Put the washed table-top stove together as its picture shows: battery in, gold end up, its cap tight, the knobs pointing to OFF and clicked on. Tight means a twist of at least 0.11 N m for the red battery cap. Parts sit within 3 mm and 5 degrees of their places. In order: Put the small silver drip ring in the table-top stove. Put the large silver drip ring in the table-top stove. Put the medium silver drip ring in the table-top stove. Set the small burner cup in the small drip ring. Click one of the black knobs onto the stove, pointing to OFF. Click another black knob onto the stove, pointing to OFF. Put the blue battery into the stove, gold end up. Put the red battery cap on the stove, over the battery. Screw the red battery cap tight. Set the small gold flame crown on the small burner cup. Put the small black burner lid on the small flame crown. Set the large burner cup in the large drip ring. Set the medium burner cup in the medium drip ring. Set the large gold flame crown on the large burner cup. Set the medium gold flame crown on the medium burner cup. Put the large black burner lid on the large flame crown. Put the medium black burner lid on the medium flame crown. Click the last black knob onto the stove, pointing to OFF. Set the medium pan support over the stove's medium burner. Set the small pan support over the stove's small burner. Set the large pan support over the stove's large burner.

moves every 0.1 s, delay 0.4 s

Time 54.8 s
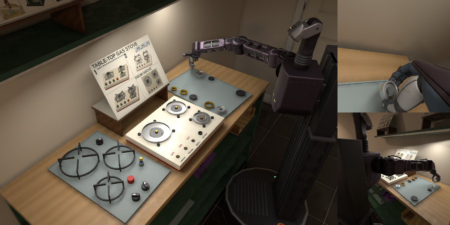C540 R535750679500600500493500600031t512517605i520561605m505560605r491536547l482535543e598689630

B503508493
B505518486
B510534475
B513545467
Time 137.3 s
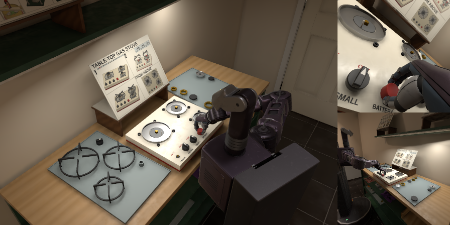C540 R537750519500600500441499581023t512522605i520556606m506558605r492535547l482535543e618691501

R500500500500499499500t500499500i500501500m500501500
R500500500500478499500t500497500i499503500m500503500
R500500499500457499500t500496500i499505500m500505500
R501500498500452499500t499494500i500507500m500507500r500500501l500499501
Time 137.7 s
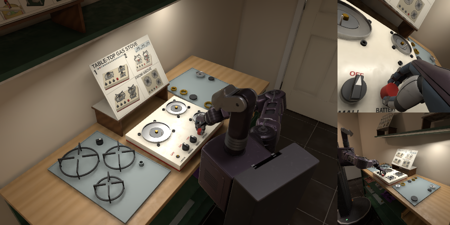C540 R537750519499600501462499593023t513522605i520556606m506558605r491536547l482535542e614692503

R500500498500455500500t499496499i500506499m500503500r500498505l500498504e514486493
R499499499499458500500t500498500i500502500r500499504l500499503
R499498500500460501500t500501500r500499506l501499505
R499499500500461501500t500501500i500499500
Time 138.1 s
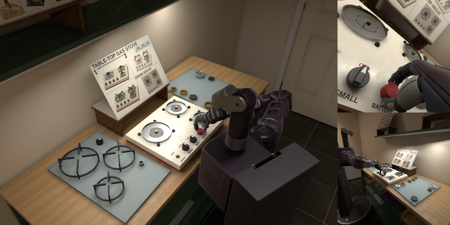C540 R537750519501600500428500570031t513518605i520560606m506562605r491536547l482535542e619690501

R499499501500461500500r500499504l501499503
R499499500500459500500r500500502l500499502
R499499499500454501500t500505500i500495500m500495500r500500502l500500502
R499499499500450501500l500500501
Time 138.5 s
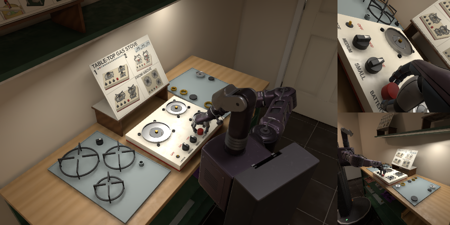C540 R538750518501600500401501515036t513515605i520564606m506564605r491534552l482533547e622685499

R499499499500452500500t500505500i500495500m500495500
R499500499500471500500t500505500i500494500m500494500
R499500499500494499500t499500500i500494500m500499500
R500500498500517499500t499505499i500498499m500498499
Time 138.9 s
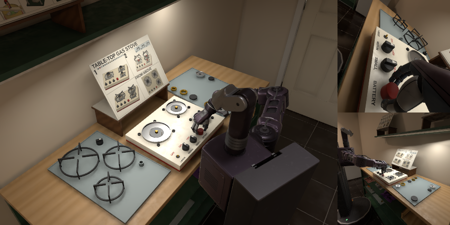C540 R538750519500600501412500452031t513517605i520561605m506562605r491534555l482533550e615687503

R501500499500532500500t500515496i499494498m499494497r500500498l500500498e524493491
R500500499501537500500t503525492i499491497m499490496l501500498
R499499499501539500500t504526491i498488496m499488495r500500497
R499499499500539501500i498487496m500487495l501501498
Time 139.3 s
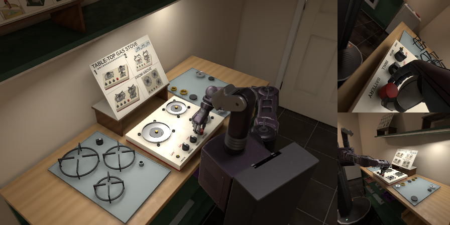C540 R537750519500600500430500428026t513518605i520557606m506558606r491534556l482533550e606690506

R499499499500538501500t504525491r500500498
R499499499500537500500r500500498l500500498
R499499498500537500500r500500498l500500498
R499500498500538501500
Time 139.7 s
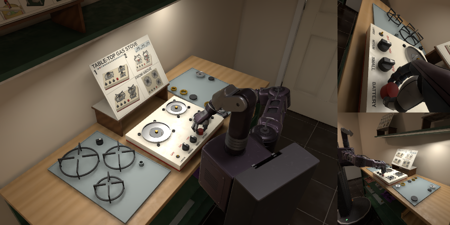C540 R538750519501600501403501477023t512522604i520557605m505557605r491534553l482533548e616687502

R499499499500539501500r500500498l500501498
R499499499500539500500
R498499500500540500500
R498499500500539500500t505525491i498487496r500501498l500501498e480505511
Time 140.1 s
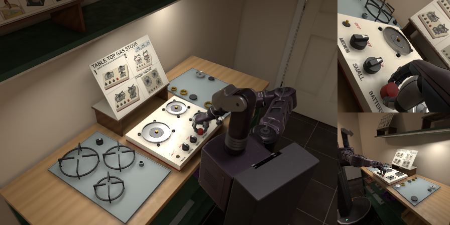C540 R538750519501600501405500532023t512522604i520557605m505557605r492534551l482533546e622685499

R499499500500538500500
R499499500501524500500
R499499500501510500500
R499499500500502499500r500501499
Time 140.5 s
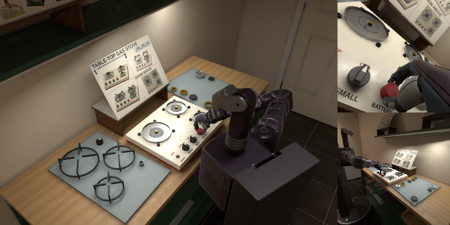C540 R537750519500600500439500579023t512521604i520556605m505557605r492534549l482534544e619689501

hold
hold
R499499499500498500500t504521493i498490497m499490496
R499499499500493500500t502508498i499496499m500496499
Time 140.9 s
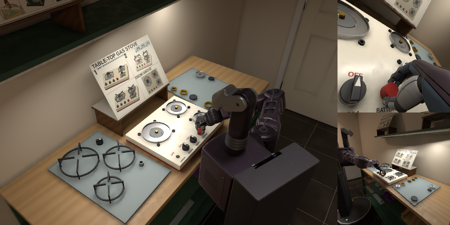C540 R537750519499600501465499594023t512521604i520556605m505557605r492535548l482535543e613691504

R499499499500475499500t500499500i500501500m500501500
R499499499500457499500t500497500i500503500m501503500
R500499498500453499500t500496500i500505500m501505500e521489489
R500500498500456500500t500495500i500506500m500506500r500500501l500499501e512486494
